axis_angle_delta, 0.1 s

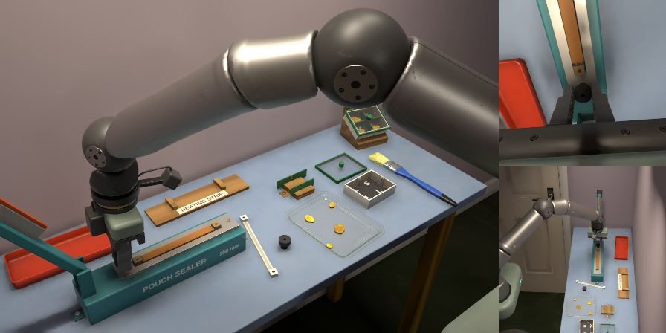R 547 444 83, 4 6 -100, -99 10 -3, 22. Camera -42 614 685, 66 -48 -58, -58 -81 1

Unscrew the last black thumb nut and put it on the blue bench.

position: 0.0 0.0 0.0; rotation: -0.06 -0.09 0.99 27.9; gripper: 1.1
